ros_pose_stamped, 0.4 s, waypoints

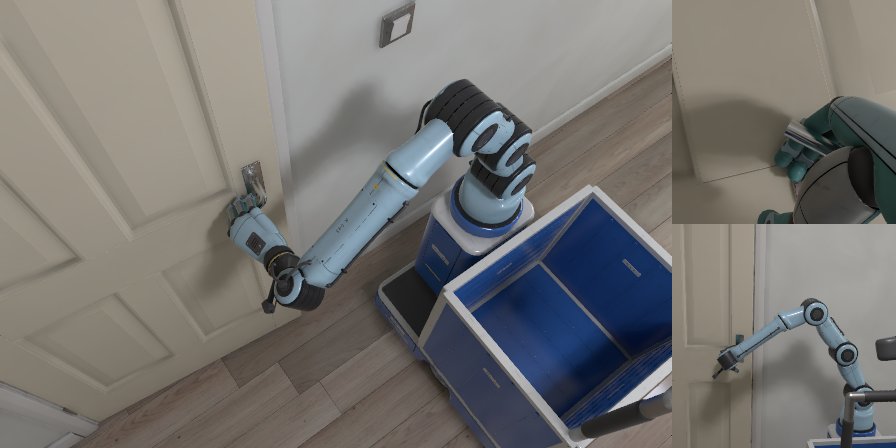R 437 608 922, 60 -44 -67, 78 48 39, 43, tips 17 27 148, 25 91 150, 5 85 149, -16 87 145, -33 88 130. Camera -151 809 2071, 37 -27 -89, -58 -82 1
pose: {position: {x: 0.4368, y: 0.6082, z: 0.9222}, orientation: {x: 0.508, y: 0.759, z: -0.015, w: 0.408}}
gripper: {position: 0.0434}
thumb: {thumb_x: 0.0174, thumb_y: 0.0270, thumb_z: 0.1477}
index: {index_x: 0.0250, index_y: 0.0914, index_z: 0.1498}
middle: {middle_x: 0.0050, middle_y: 0.0849, middle_z: 0.1490}
ring: {ring_x: -0.0155, ring_y: 0.0867, ring_z: 0.1446}
little: {little_x: -0.0328, little_y: 0.0879, little_z: 0.1299}

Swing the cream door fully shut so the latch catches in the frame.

pose: {position: {x: 0.4913, y: 0.5948, z: 0.9161}, orientation: {x: 0.494, y: 0.755, z: -0.002, w: 0.433}}
gripper: {position: 0.0257}
thumb: {thumb_x: 0.0175, thumb_y: 0.0270, thumb_z: 0.1477}
index: {index_x: 0.0248, index_y: 0.0760, index_z: 0.1486}
middle: {middle_x: 0.0050, middle_y: 0.0851, middle_z: 0.1491}
ring: {ring_x: -0.0145, ring_y: 0.0855, ring_z: 0.1444}
little: {little_x: -0.0329, little_y: 0.0880, little_z: 0.1299}
